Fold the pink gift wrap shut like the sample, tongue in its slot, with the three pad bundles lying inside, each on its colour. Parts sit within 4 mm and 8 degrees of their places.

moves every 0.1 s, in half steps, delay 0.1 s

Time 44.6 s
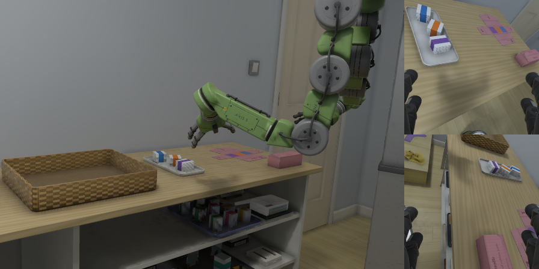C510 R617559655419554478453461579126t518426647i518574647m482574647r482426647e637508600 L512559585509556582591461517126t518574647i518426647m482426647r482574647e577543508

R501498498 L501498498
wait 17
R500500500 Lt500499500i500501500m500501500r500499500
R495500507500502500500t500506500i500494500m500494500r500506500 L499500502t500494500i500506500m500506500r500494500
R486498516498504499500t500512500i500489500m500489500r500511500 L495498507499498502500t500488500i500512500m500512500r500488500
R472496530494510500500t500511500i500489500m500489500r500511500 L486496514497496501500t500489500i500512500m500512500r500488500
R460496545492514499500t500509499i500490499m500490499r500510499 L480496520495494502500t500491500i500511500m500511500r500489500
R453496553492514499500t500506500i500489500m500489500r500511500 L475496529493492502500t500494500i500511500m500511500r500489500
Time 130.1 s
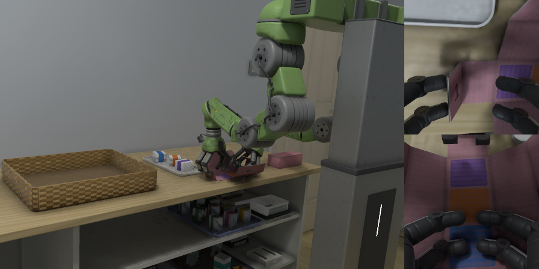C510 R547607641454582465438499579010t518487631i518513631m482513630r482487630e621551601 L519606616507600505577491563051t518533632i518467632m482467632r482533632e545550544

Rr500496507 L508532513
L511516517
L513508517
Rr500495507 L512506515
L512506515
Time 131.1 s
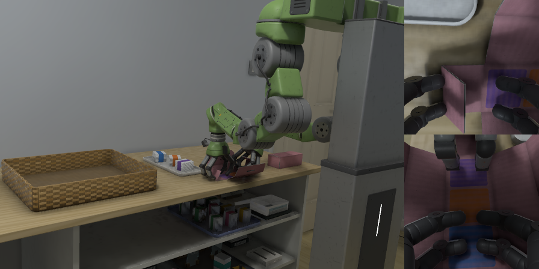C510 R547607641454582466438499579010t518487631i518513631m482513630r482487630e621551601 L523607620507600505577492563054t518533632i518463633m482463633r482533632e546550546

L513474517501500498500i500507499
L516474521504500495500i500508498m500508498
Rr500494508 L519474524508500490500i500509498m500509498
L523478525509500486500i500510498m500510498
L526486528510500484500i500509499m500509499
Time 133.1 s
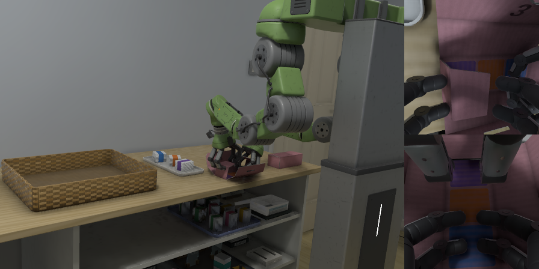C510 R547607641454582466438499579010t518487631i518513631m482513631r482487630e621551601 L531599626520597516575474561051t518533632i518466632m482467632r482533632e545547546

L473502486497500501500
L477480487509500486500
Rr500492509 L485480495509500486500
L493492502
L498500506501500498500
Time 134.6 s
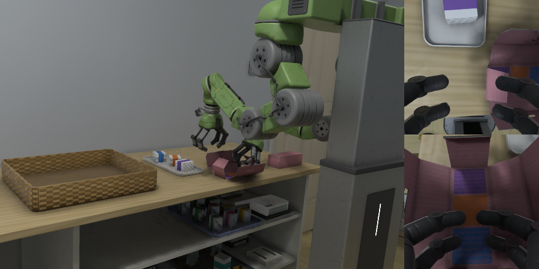C510 R547598640454581464438500578010t518487631i518513631m482521635r482481636e621549600 L507577616493597525579491561050t518533632i518467632m482467632r482533632e547543537

R488420492507510487500m500492496 L411480536535504540500
R493420495514518478500m500496498 L410482542536504541500
R497436497514520478500 L424486534532504535500
R499458497512516483500 L445488523525504526500
R501480498506510489500 L470492513515502516500
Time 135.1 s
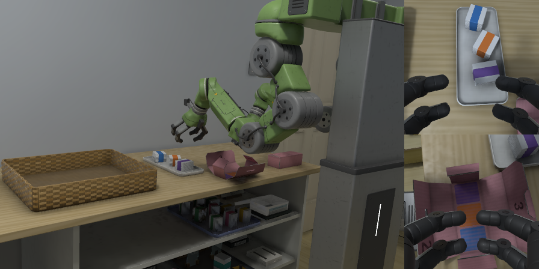C510 R545580639463591479450500586010t518487631i518513631m482514631r482486631e620540598 L486572625467580550583499556050t518533632i518467632m482467632r482533632e547552536

L490498505
R502500501500500500500
hold
hold
hold
R501500496
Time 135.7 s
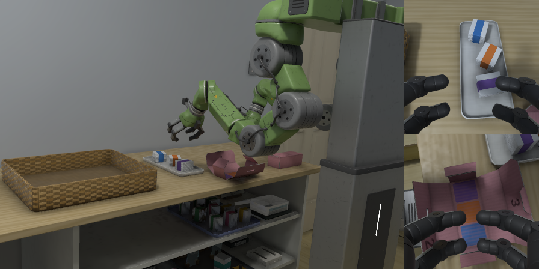C510 R545579639465591480451500587010t518487631i518513631m482514631r482486631e620540598 L484572626464577553583500556050t518533632i518467632m482467632r482533632e547553535

R504500495 L502498494
R504498495 L505498493
R503498497
hold
L501500498
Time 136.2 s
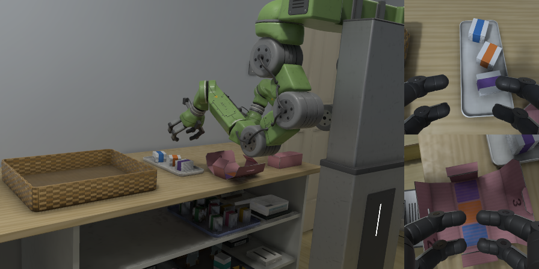C510 R545579639465591480451500587010t518487631i518513631m482514631r482486631e620540598 L485572626464577553583500556050t518533632i518467632m482467632r482533632e548553534

hold
Li500499501m500499501r500501501
Lt500506506i500493507m500493507r500507507
Lt500516512i500479514m500479514r500521514
Lt500532513i500468513m500468513r500532513
Lt500532508i500473508m500473508r500528508
Lt500522502i500480501m500480501r500520501
Lt500510500
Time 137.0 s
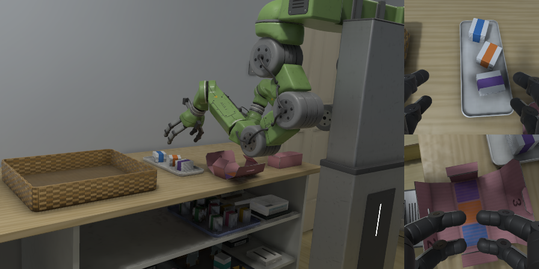C510 R545579639465591480451500587010t518487631i518513631m482514631r482486631e620540598 L485572625464577553583500556119t518568647i518433647m482433647r482568647e548553534

hold
Lt500501500
Rt500499501i500501501m500500501r500500501 Lr500501500
Rt500490508i500510508m500509508r500491508
Rt500472517i500530517m500530517r500471517
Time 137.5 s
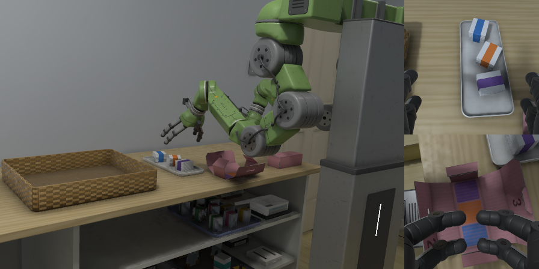C510 R545579639465591480451500587011t518486631i518514631m482514632r482486632e620540598 L485572625464577553583500556126t518574647i518426646m482426646r482574646e548553534

Rt500451516i500548516m500548516r500452516
Rt500453507i500545508m500545507r500455507
Rt500469499i500533499m500533499r500467499
Rt500486497
hold
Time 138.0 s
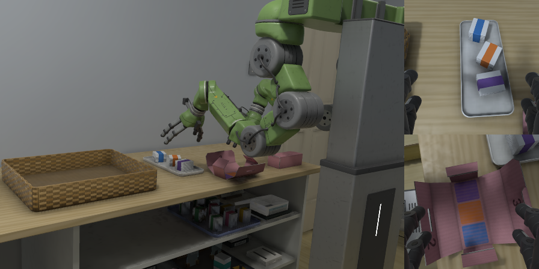C510 R545579639465591480451500587124t518429648i518570648m482570648r482430648e620540598 L485572625464577553583500556126t518574647i518426646m482426646r482574646e548553534

Rm500502499r500498499
Rt500499500
Rt500501500i500499500 Li500501500m500501500r500499500
R489498502500506500500t500509500i500494500m500494500r500506500 L491498507t500494499i500507500m500507500r500493500
R470498506500516500500t500512500i500489500m500489500r500511500e483512511 L477496524500502500500t500488499i500512500m500512500r500488500e492496512
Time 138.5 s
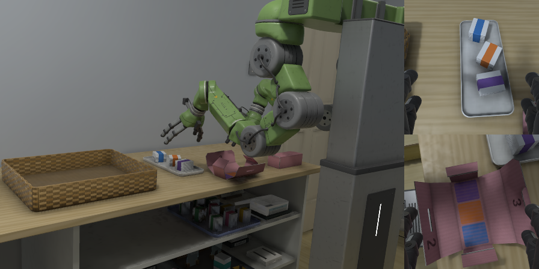C510 R545579639464591480451500587126t518427647i518573647m482573647r482427647e620540598 L484572626464577553583500556126t518574647i518427646m482427646r482573646e547553535

R440498513502530501500t500511500i500489500m500488500r500512500e487510508 L456496546500504500500t500489500i500512500m500512500r500488500e462494548
R412496520501544503500t500508500i500489500m500489500r500511500 L437496564500506500500t500491500i500512500m500512500r500488500
R394496522501554503500t500506500i500489500m500489500r500511500 L423496568502508501500t500494500i500512500m500512500r500488500
R389496520501560503500t500504500i500489500m500489500r500511500 L414496561502512501500t500495500i500512500m500512500r500488500
R390498510502566505500t500505500i500496500m500491500r500509500 L417492517502514501500t500494500i500512500m500512500r500488500
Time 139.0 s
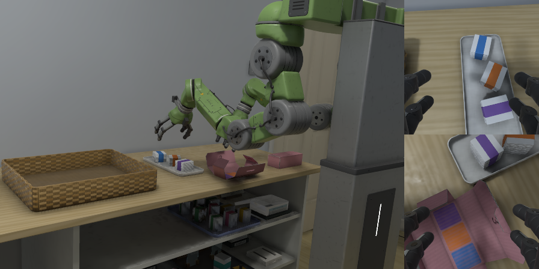C510 R524579644459591494486500599096t518443647i518555647m482555647r482445647e608539602 L469571640467577555586500552095t518558647i518446647m482446647r482554647e533549551

R393498502502570505500t500506500i500496500m500496500r500504500 L429490460501516503500t500493500i500512500m500512500r500488500
R401496492502570505500t500505500i500500499m500500499r500500499 L451492429501514503500t500492500i500512500m500512500r500488500
R408494484504570506500t500506500i500483499m500484499r500516499 L475494434502510501500t500491500i500512500m500512500r500488500
R425510479504566506500t500499500i500498500m500499500r500501500 L491496459t500491500i500512500m500512500r500488500
R441530475502560505500t500501500i500498500m500499500r500501500 L499498485t500490500i500512500m500512500r500488500
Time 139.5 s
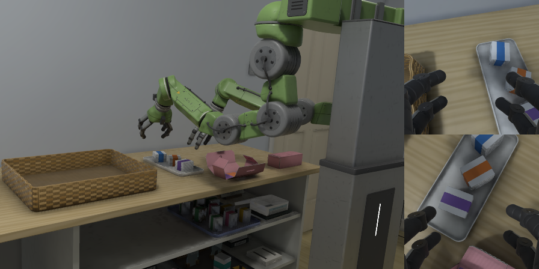C510 R496579644462590522547499588077t518451647i518544646m482543646r482457646e590535601 L455570630474576559591500541066t518546647i518464647m482464647r482536647e528548548

R464544481501542504500t500501499i500506500m500506500r500494500 L503500499t500490500i500512500m500512500r500488500
R483548489i500503500 Lt500488500i500512500m500512500r500488500
R498538495501504503500t500501500 Lt500488500i500510500m500510500r500489500
Lt500488500i500505500m500505500r500495500
R505502498500500500500m500501500r500499500 Lt500488500i500504500m500504500r500496500
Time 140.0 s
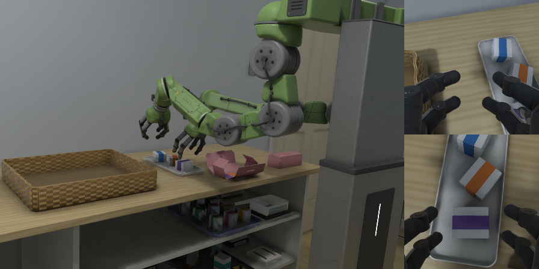C510 R489590641467589531568500574080t518452646i518548647m482547646r482453647e585536599 L455570630474577559591500541032t518529647i518481647m482481647r482519647e528548547

R503498499 Lt500496499i500507498m500507498r500493498
Lt500486494i500523490m500523490r500477490
Lt500496500i500500501m500499500r500500501
Lt500491498i500509497m500509497r500491497
Lt500484494i500517491m500519490r500481490
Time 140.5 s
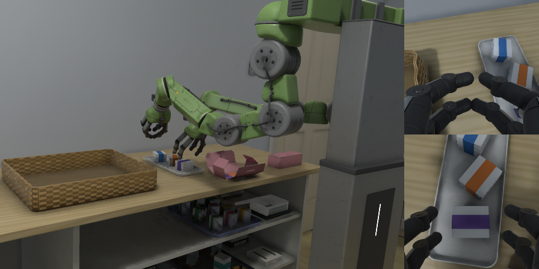C510 R489590640467589531568500574080t518452647i518548647m482548646r482452647e585536599 L454570630474577559591500541006t518515645i518492644m482491644r482509644e528548547

R504494501 L504496499t500502501i500492502m500493502r500508502
Lt500507504i500486505m500489504
hold
hold
R501508498500502500500e497490501 Lt500501500e501488498
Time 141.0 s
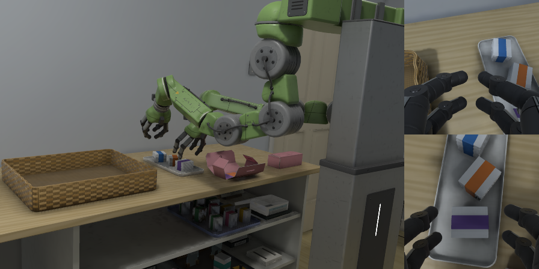C510 R490589641467589531567500574080t518452647i518548647m482548646r482452647e585536599 L455570630474577559591500541015t518516647i518485646m482484646r482516646e528548547

R501518498
R499528497499502502500
R501540496499502502500
R501538498 L502496501
R503534499
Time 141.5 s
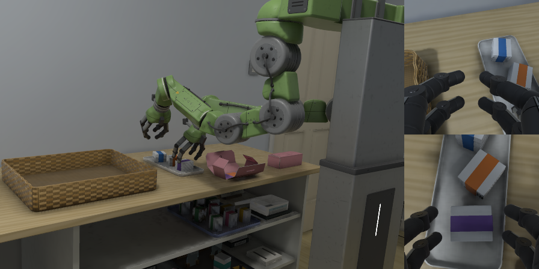C510 R489596640467589531569500573080t518452647i518548647m482548646r482452647e584537599 L455570630474577559591500541017t518517647i518484647m482484647r482517646e528547547

R503524499
R503514499
R503506499
hold
hold
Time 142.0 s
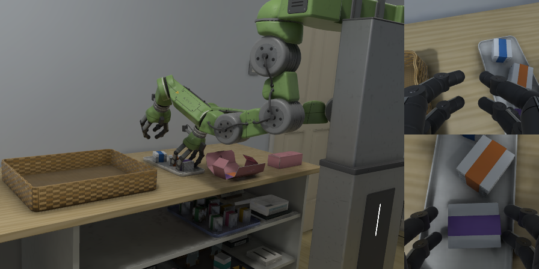C510 R489601640467589531569500573080t518452647i518548647m482547646r482452647e584538599 L455570630474577559591500541017t518517647i518484647m482484647r482517646e528547547

Rt500503500i500497500m500497500r500503500
Rt500509500i500492500m500491500r500509500
Rt500512500i500488500m500488500r500512500
Rt500510500i500488500m500488500r500512500
Rt500511500i500488500m500488500r500512500
Rt500501500i500499500m500499500r500501500
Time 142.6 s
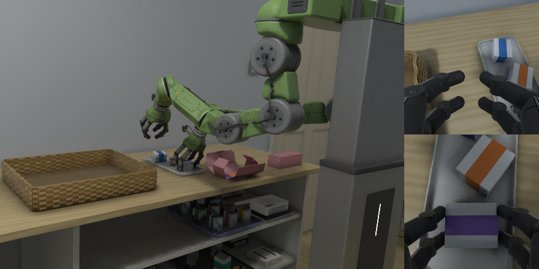C510 R489602640467589531569500573057t518464647i518537647m482536647r482463647e584538599 L455570630474577559591500541017t518517647i518484647m482484647r482517646e528547547

Rt500503499i500494499m500495499r500506499
Rt500503499m500494499
R502494501
R502474501
R504446499
R506414500500498500500m500496499
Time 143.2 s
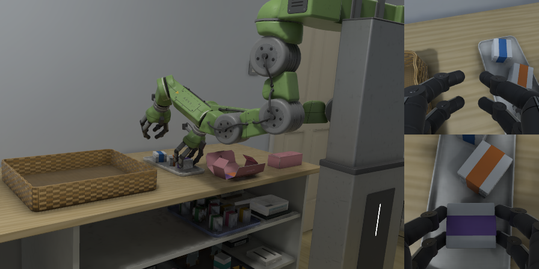C510 R489596640467589531569501573054t518465647i518535647m482534646r482465646e584536599 L455570630474577559591500541017t518517647i518484647m482484647r482517646e528547547

R509394503500488500500
R523408508500464500500
R540438512501440498500i500497500
R557470508501426498500m500498500
R568490501500422500500
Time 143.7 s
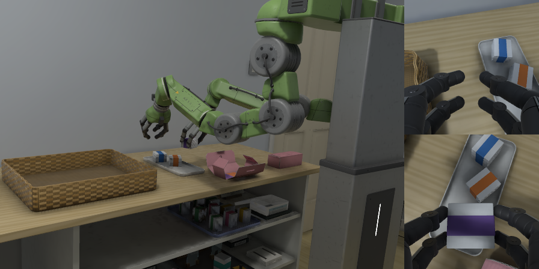C510 R496577642458589517536500593052t518466646i518534647m482533646r482466646e593533601 L455570630474577559591500541017t518517647i518484647m482484647r482517646e528547547

R580500490498422499500
R589500483498422499500
R600500476500424500500e554516502
R608502473500424500500
R610512471498424499500
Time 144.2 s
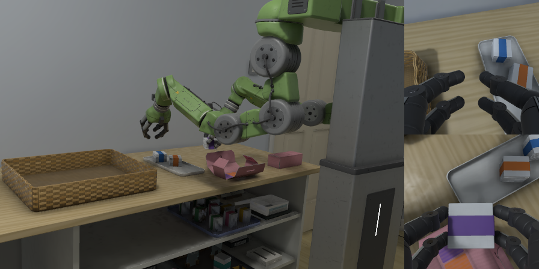C510 R520577636456589486467499594051t518466646i518533647m482533646r482466646e609537601 L455570630474577559591500541017t518517647i518484647m482484647r482517646e528547547

R602522475498432499500m500498500
R573540481499456497500
R538548490499480497500
R515534495
hold
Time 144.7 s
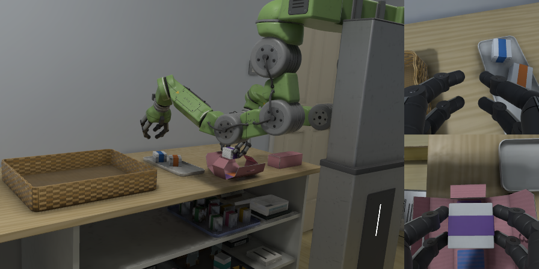C510 R536585632464589472437499578051t518466646i518533647m482533646r482466646e616540599 L455570630474577559591500541017t518517647i518484647m482484647r482517646e528547547

hold
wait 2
Rt500505499i500494499m500494499r500507499
hold
R501500498
Rt500503500
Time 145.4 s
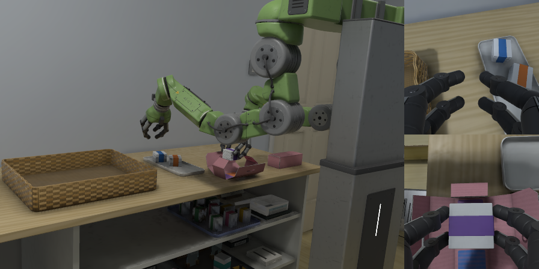C510 R536585632465589471437500578048t518468646i518532646m482532646r482468646e616540599 L455570630474577559591500541017t518517647i518484647m482484647r482517646e528547547

R503500499
hold
hold
R503508499 Le501488496
R503518499
R503532499500498500500
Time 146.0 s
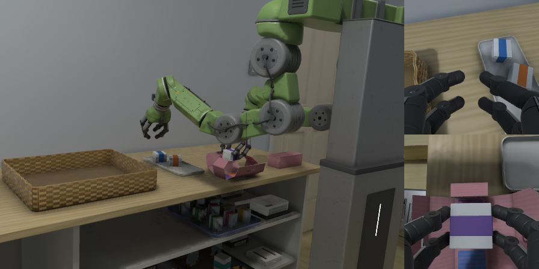C510 R536587632465589471437500578046t518469646i518531646m482530646r482469646e616540599 L455570630473577559591500541017t518517647i518484647m482484647r482517646e529546547

R501546498
R490546492
R483540483
R481534481
R483528483
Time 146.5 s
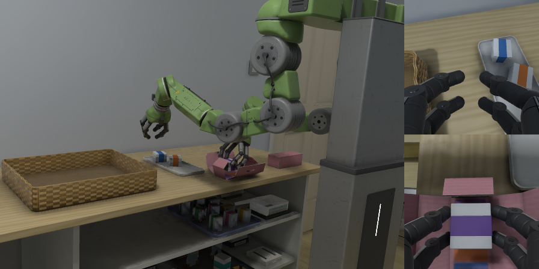C510 R533598630465589471436500577045t518469646i518530646m482530646r482469646e615544599 L455570630473577559591500541017t518517647i518484647m482484647r482517646e529546547

R491518490
R498508495
R501502498
hold
hold
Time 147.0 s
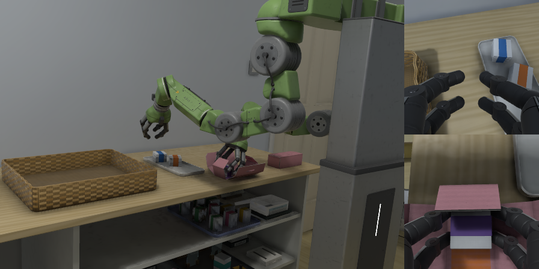C510 R531602628465589471436500577045t518469646i518530646m482530646r482470646e614545599 L455570630473577559591500541017t518517647i518484647m482484647r482517646e529546547

Ri500498500m500498500r500503500
Rt500501500i500499500m500499500r500501500
Rt500499500i500501500m500501500r500499500
Rt500498500i500501500m500501500r500498500
Rt500497500i500502500m500502500r500498500
Rt500497500i500503500m500503500r500497500
Rt500494500i500506500m500506500r500494500
Rt500490500i500511500m500511500r500490500
hold
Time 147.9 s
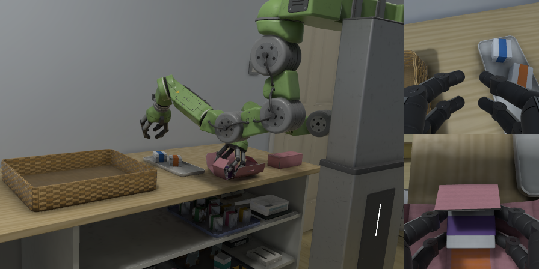C510 R531602628465589471436500577055t518464646i518535646m482535646r482464646e614545599 L455570630474577559591500541017t518517647i518484647m482484647r482517646e529546547

hold
hold
hold
R503498499
R503490499
R503478499
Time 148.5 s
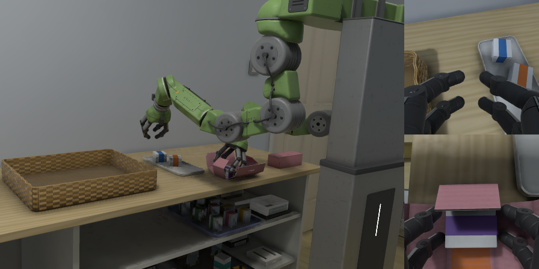C510 R531602628465589471436500577070t518457646i518543646m482542646r482457646e615545599 L455570630474577559591500541017t518517647i518484647m482484647r482517646e529546547

R503462499
R503450499500498500500
R500444500
R499442502500500500500e492482506
R486432516501506498500e479478516
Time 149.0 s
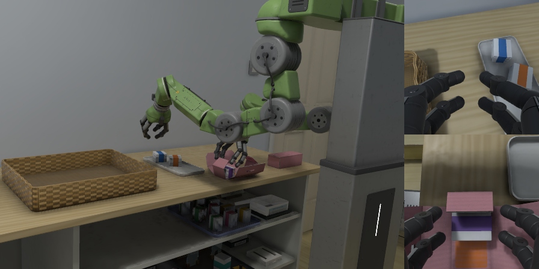C510 R531590628465589471436500577070t518457646i518543646m482542646r482457646e614541599 L455570630474577559591500541017t518517647i518484647m482484647r482517646e529546547

R471426534501512498500e461478531 Le499496502
R451452555501518496500e447482542 Le500496500
R433486569503524497500
R422502574503524497500
R419506573503524499500
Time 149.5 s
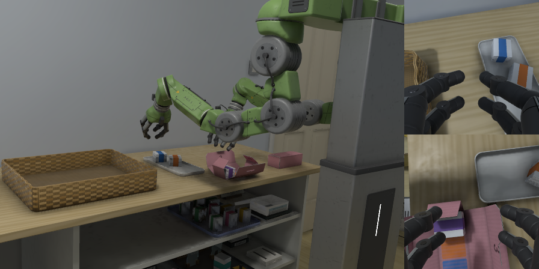C510 R519579641464590478448501586070t518457646i518543646m482543646r482457646e600535610 L455570630473577559591500541017t518517647i518484647m482484647r482517646e529545547

R417506570503524499500
R421508565503522499500
R434506553504518501500
R454504539504514501500
R478502520
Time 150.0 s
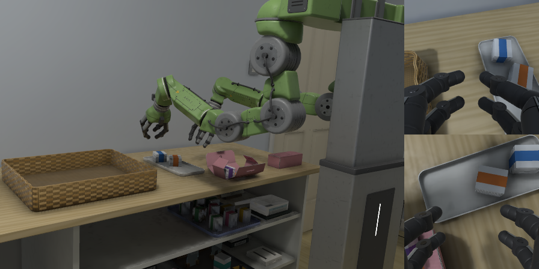C510 R498581658463591485465501594070t518457646i518543646m482543646r482457646e583526622 L455570630473577559591500541017t518517647i518484647m482484647r482517646e529545547

hold
hold
hold
R503498499
R502490501e500492500 L502490501e497496503
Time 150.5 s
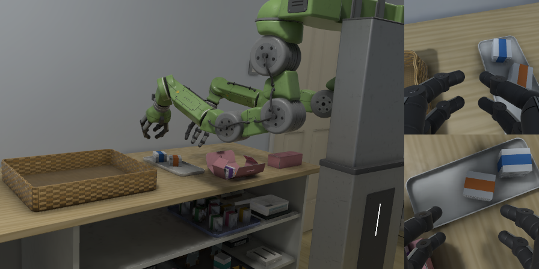C510 R496581660462591486467500594070t518457646i518543646m482543646r482457646e582526622 L455570630473577559591500541017t518517647i518484647m482484647r482517646e529545547

R502476501e499484502 L503476499e496488505
R503472499e499480502 L503470499e497482503
R503476497e499480502 L503474499e497480503
R505484498e499482502 L503482499e499482502
Re499486502 Le500486500
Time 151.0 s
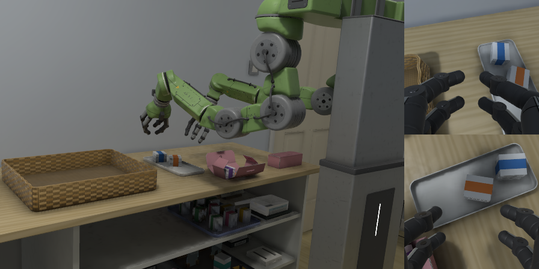C510 R496575660462591486467500594070t518457646i518543646m482543646r482457646e582521622 L455564630473577559591500541017t518517647i518484647m482484647r482517646e528541547

hold
hold
hold
hold
hold
R506498502 B500500501
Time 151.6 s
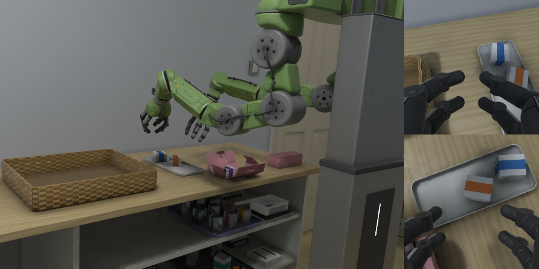C510 R496575660462591486467500594070t518457646i518543646m482543646r482457646e583521622 L455564630474577559591500541017t518517647i518484647m482484647r482517646e529540547

R509498505500502500500 B500501503
R511498506 B500501504
R513498507500502500500 B500501505
R516498510500502500500 B500502506
R519498511500504500500 B500502508
